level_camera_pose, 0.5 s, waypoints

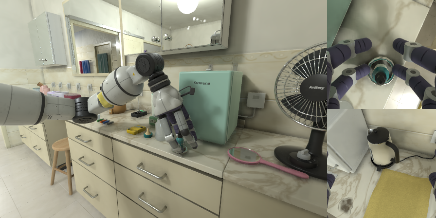R -215 -104 -545, 83 55 -8, -19 15 -97, 202, tips 29 -117 235, 29 116 235, -29 116 235, -29 -116 235. L 92 263 548, 42 90 -8, -20 0 -98, 39, tips 29 33 233, 29 -31 233, -29 -36 234, -29 36 234. Camera 293, 0 22 97, 100 1 0
R446474114583555492481515403202t500500500i500500500m500500500r500500500 L523566387542590492480500402039t500500500i500500500m500500500r500500500

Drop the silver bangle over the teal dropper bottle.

L523565387542590492480500402054t500509501i500489502m500494501r500506500
